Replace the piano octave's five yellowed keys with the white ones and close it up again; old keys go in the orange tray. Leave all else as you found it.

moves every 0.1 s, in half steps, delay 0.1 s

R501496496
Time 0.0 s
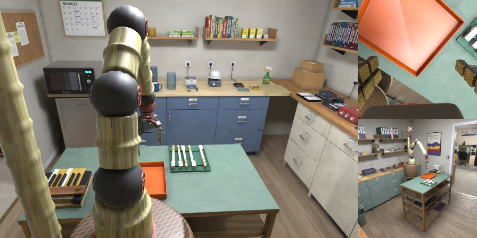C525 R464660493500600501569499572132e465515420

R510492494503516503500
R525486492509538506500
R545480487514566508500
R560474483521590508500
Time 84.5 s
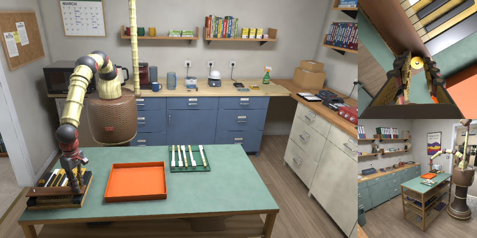C525 R384693461501600500518500598022e378572554

R498496501498372499500
R498496501498372499500
R498496501499372498500
R498496501499372498500
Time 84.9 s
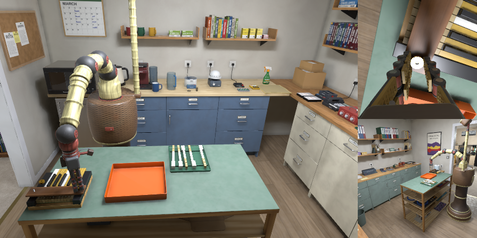C525 R383693462500600500435500576022e378572554

R498496501499372498500
R498496501499374498500
R498496501499374498500
R498496501499372498500
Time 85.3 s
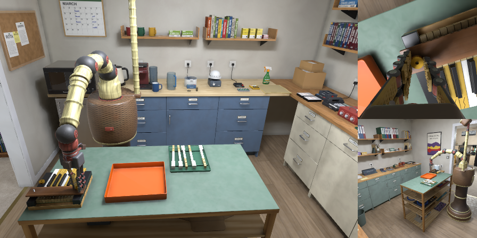C525 R383693461500600501400500497022e378572554

R499496502499372498500
R499496502499374498500
R499496502499374498500
R499496502499374498500
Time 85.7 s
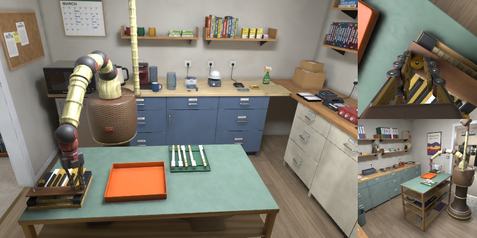C525 R383693461500600500440500420022e378572554

R499496502498372499500
R499496502498372499500
R499496502498374499500
R497496503499374498500
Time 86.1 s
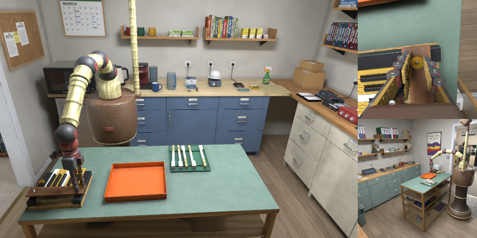C525 R383693461500600500525500403022e378572554

R497496503499374498510
R497496503499374498500
R497496503498382499500
R497496503498422499500
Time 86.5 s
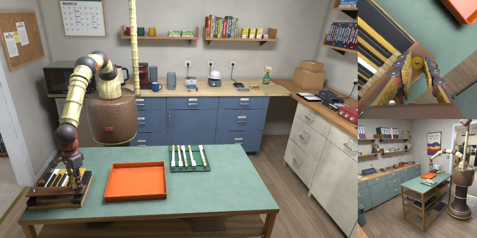C525 R384693461500600501591500458022e378572554

R499496504498478499500
R499496504500544500500
R499496502500594500500
R499496502500620500500
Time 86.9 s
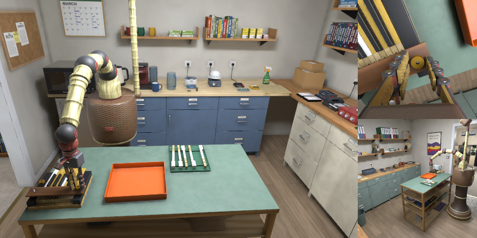C525 R383693461500600500592500460032e378572554

R499496502500626500500
R497496503500628500500
R497496503502628501500
R497496503502628501500
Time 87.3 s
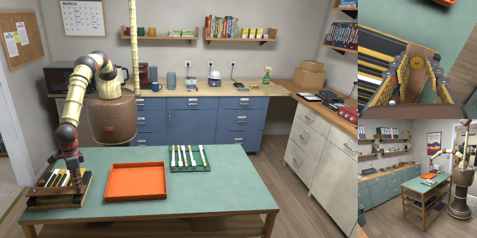C525 R383693461501600500526500404032e378572554

R499496502501626502500
R499498502499626502500
R499496502499626502500
R499496504500628500500
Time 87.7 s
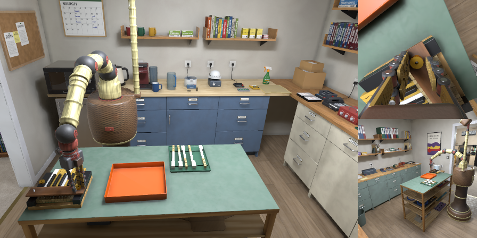C525 R383693461500600500441500419032e378572554

R499496504502628501500
R499496504502628501500
R497496503500626500500
R499496504500626500500
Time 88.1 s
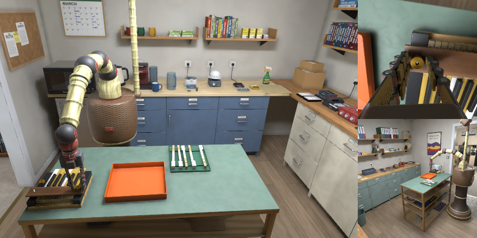C525 R383693461500600500400500495032e378572554

R499496504500626500500
R499496502502628501500
R498496501502628501500
R498498501501626502500
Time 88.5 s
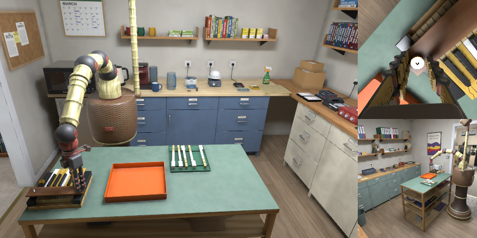C525 R383693461501600500434500575032e378572554

R499496504499626502500
R499496504499626502500
R499496504500628500486
R499496504500628500500
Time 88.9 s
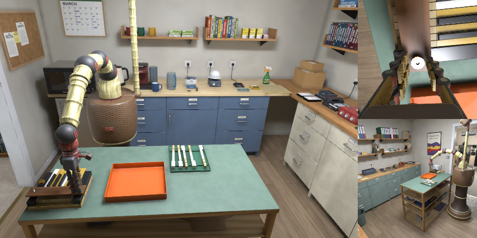C525 R383693461500600500517500599032e378572554

R499496502500618500500
R498496501500576500500
R498496501500532500500
hold
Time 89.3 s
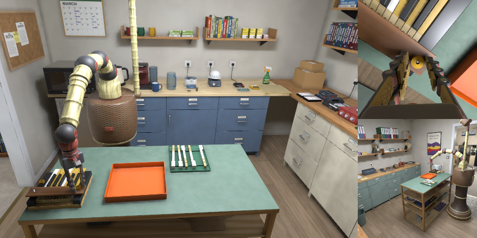C525 R383693461501600500575500567032e378572554

R499496504
hold
R498496501500500500492
hold
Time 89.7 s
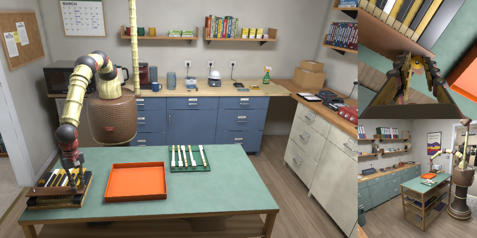C525 R384693461501600500575499566022e378572554

hold
R498496501498450499500
R496496501498400499504
R496496501498374499500
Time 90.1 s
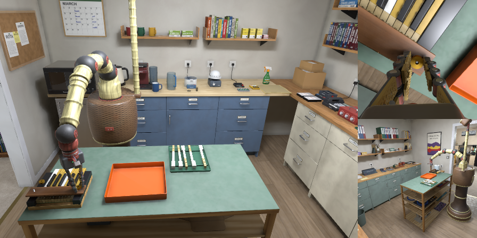C525 R384693461501600500560500580022e378572554

R496496501498372499500
R498496501498370499500
R498496501499370498500
R498496499499370498500
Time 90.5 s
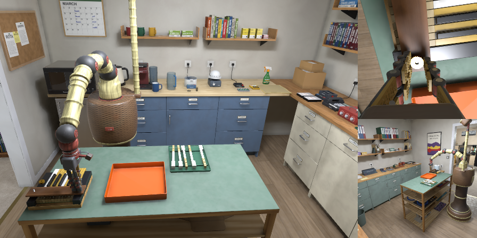C525 R383693462500600500475500597022e378572554

R498496499499372498500
R498496499498372499500
R498496499498372499500
R498496501498372499500
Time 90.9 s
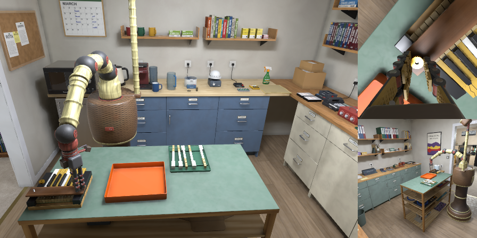C525 R383693461500600501409500541022e378572553

R499496502499370498500
R499496502499370498500
R499496502499372498500
R499496502499374498500
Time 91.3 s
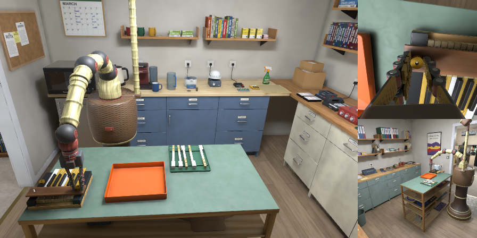C525 R383693461500600500411500454022e378572554

R499496502499374498500
R499496502499372498500
R499496504499372498500
R497496503498372499500
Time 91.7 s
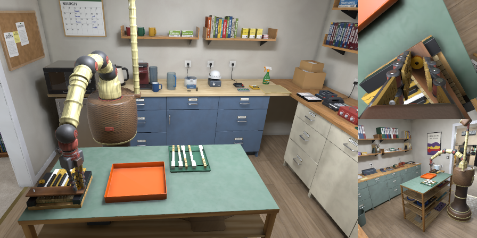C525 R383693461501600500480500402022e378572554

R497496503498374499500
R497496503498374499500
R497496503498372499510
R497496503498372499500
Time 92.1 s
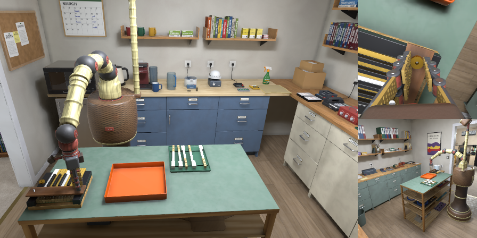C525 R384693461500600500564500423022e378572554

R497496503499382498500
R497496503499424498500
R498496501500478500500
R499496502500544500500
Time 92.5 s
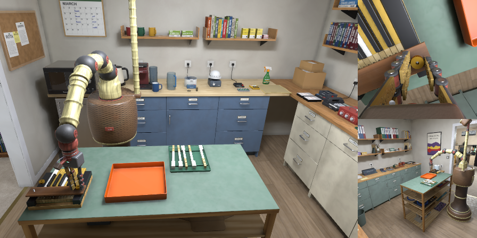C525 R383693461501600500598499479032e378572554

R499496502500594500500
R499496504500620500500
R499496504501626502500
R499496504501628502500
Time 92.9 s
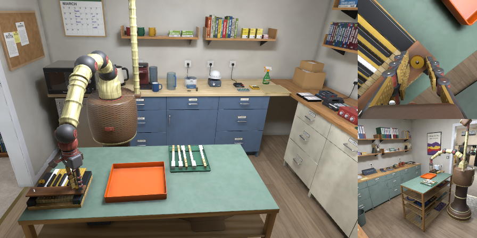C525 R383692461501600500566499425032e378572554

R499496502499628502500
R498496501500626500500
R498496501500626500500
R497496503502628501500
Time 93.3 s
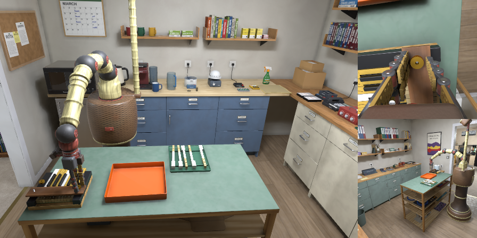C525 R383692461501600500482500402032e378572554

R499496504502628501500
R499496504499626502500
R499496502499626502500
R499496502500626500500
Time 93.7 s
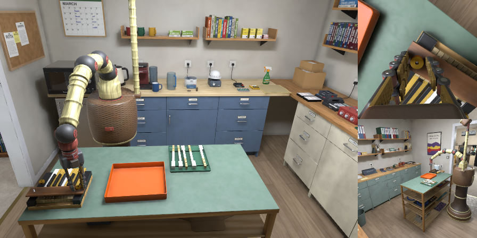C525 R383692461500600500412500452032e378571554

R499496502502628501500
R497496503502628501500
R499496504500628500500
R499496504500626500500
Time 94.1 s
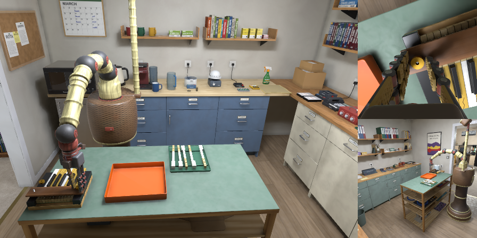C525 R383692461500600500408500539032e378571554

R499496504500626500500
R498496501502626501500
R498496501501628502500
R498496501501628502500
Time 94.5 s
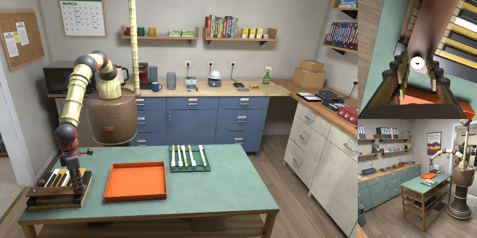C525 R383692461501600500472500596032e378572553

R499496504499626502486
R499496504500626500500
R499496504500618500500
R499496502500576500500
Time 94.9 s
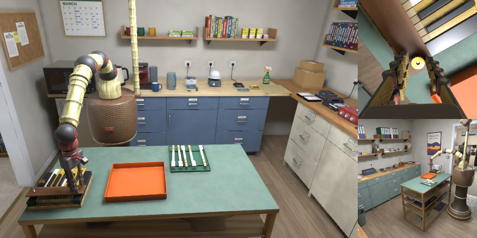C525 R383692461501600500558499582032e378572554

R499498504500522500500
R499496502498456499500
R498496501498406499491
R498496501498380499500
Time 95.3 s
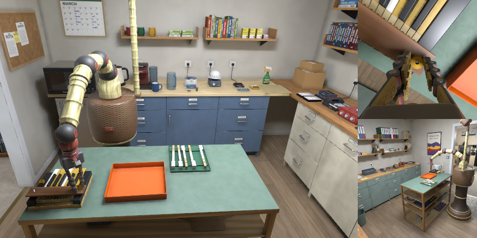C525 R384692461501600500559500581022e378571554

R498496501498374499500
R498496501498372499504
R498496501498372499500
R498496501499372498500
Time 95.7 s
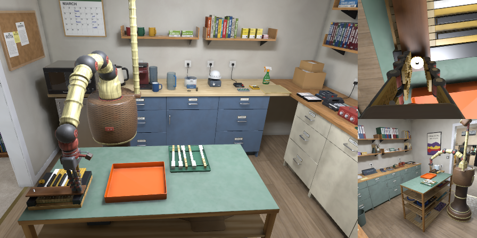C525 R383692462500600500474500597022e378572554

R498496501499374498500
R498496501499374498500
R498496501499372498500
R498496501499372498500
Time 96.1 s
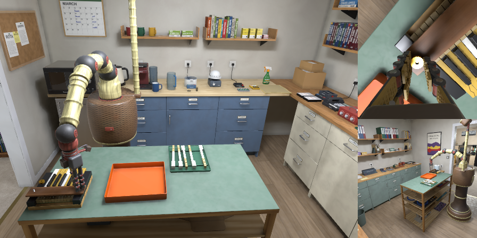C525 R383692461500600500409500541022e378572554

R498496501499372498500
R498496501498374499500
R499496502499374498500
R499496502499374498500
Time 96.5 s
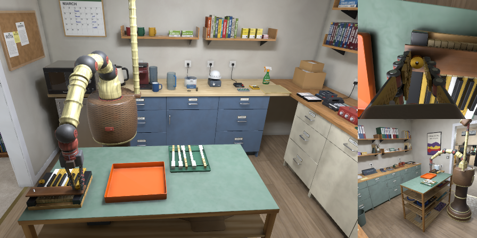C525 R383692461500600500411500454022e378572554

R499496502499372498500
R499496502498372499500
R499496502498372499500
R499496502498372499500
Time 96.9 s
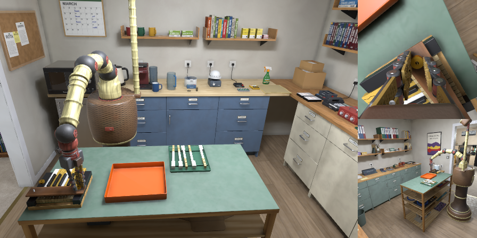C525 R383692461500600500480500402022e378572554

R497496503499374498500
R497496503499374498500
R497496503499374498500
R499494504498372499500
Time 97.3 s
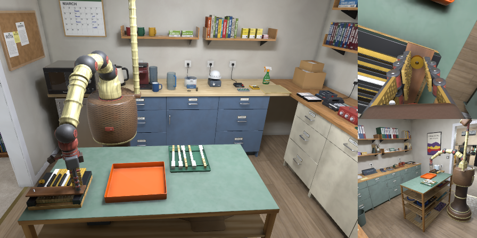C525 R383692461501600500564500423022e378571554

R499490504498380499500
R499488502500422500500
R498488501500468500500
hold
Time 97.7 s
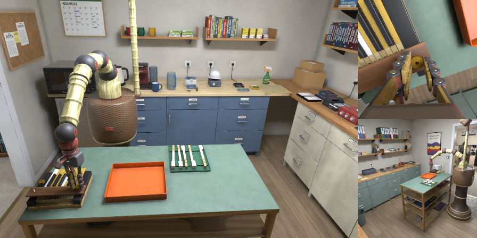C525 R383691461500600500598500480022e378571554

hold
hold
R498484508500510500500
R496474514500522500500
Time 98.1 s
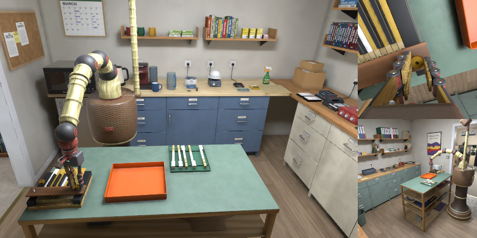C525 R383691461500600500598500481022e378570554

R495468528500546500500
R495474542500570500500
R494482552502594501500
R493492558502608501500
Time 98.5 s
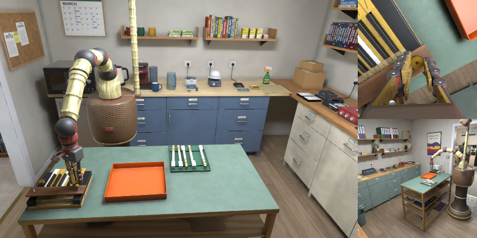C525 R383686467501600499584499446022e377561559

R493504558502608501500
R494512554502598501500
R495524542502574501500
R495534528502550501500
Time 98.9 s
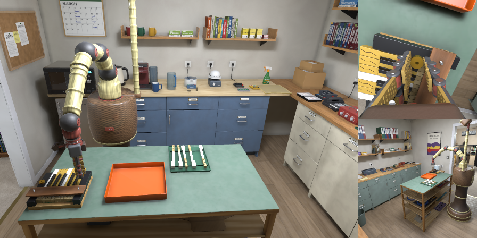C525 R382688478501600500527499404022e377555563

R496540514502526501500
R498538506
R499528502
R499516504498500499512
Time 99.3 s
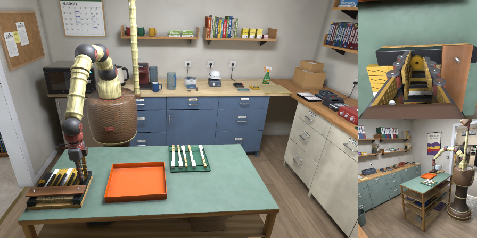C525 R381696480501600501511501401022e377560561

hold
hold
hold
hold
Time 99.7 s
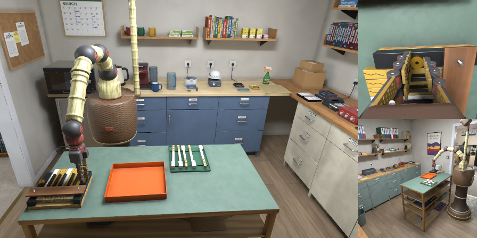C525 R381698480501600500511500401024e377560561

hold
hold
hold
R498482501
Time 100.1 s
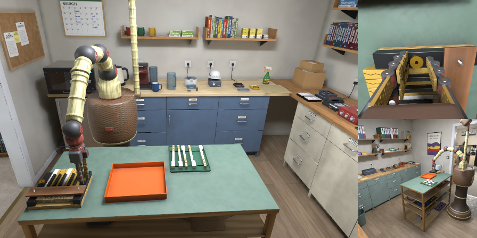C525 R381698480501600500511500401034e377560561

R496466501
R486450492
R474448483500500500531
R454454465
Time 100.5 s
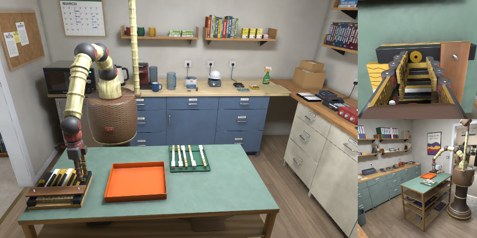C525 R379690479501600500511500401034e376556562

R432466451
R413480437
R405486431
R413496437
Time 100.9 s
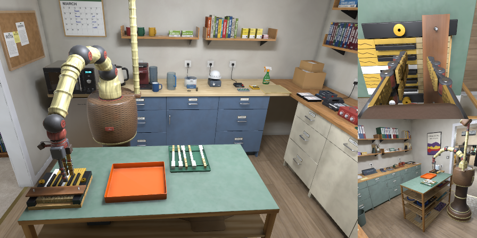C525 R363685466501600500511500401043e367563557

R429502450
R452510469
R474510483
R491506495
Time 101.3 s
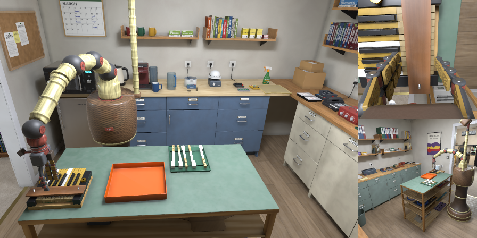C525 R352687458501600501511501401065e361573553

hold
R503498505499500502500
Re505528497
hold
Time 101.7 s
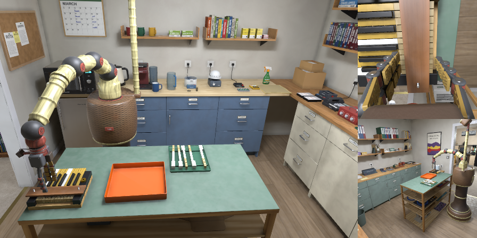C525 R351688458500600500511500401065e361574553

R501496502
R501496502
R501506502
R503516505
R503526505
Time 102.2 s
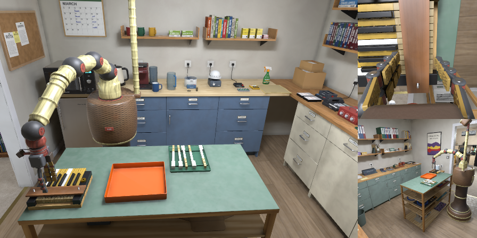C525 R351689458500600500511500401065e361575553

R503528505
R503524505
R501514504498502499484
R501504504498500499500
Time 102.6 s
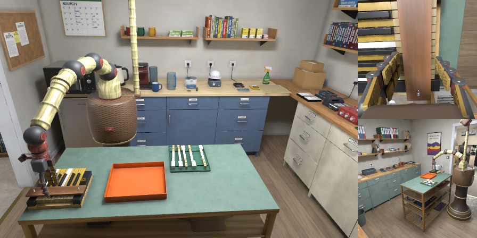C525 R352695458500600500511500401065e361578552

R501500504
R501498502
hold
hold
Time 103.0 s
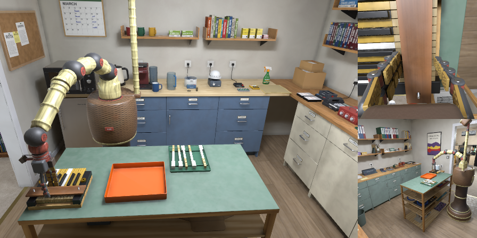C525 R352696458500600500511500401057e361578552

hold
hold
hold
R499496504499500502490
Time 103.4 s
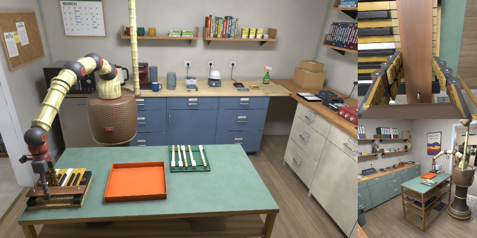C525 R352696458500600500511500401055e361578552

R499494504
R499486504
R499476504500500500500
R503462505
R509454513
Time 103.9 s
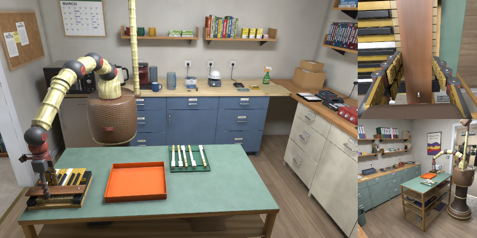C525 R352693458500600500511500401055e361575553

R525454531
R541464555
R564480579
R580492596
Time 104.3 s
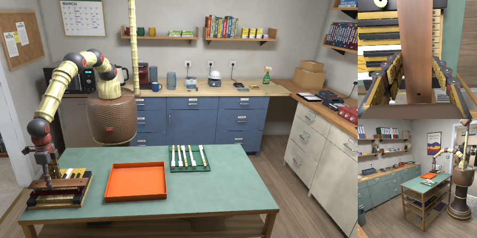C525 R357686465500600499511499401055e366562559

R588500604
R589504607
R589508609
R588508611
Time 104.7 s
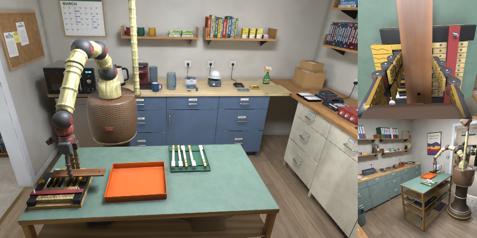C525 R375687486500600499511499401055e375548569

R587506608
R587506608
R587510608
R587512608
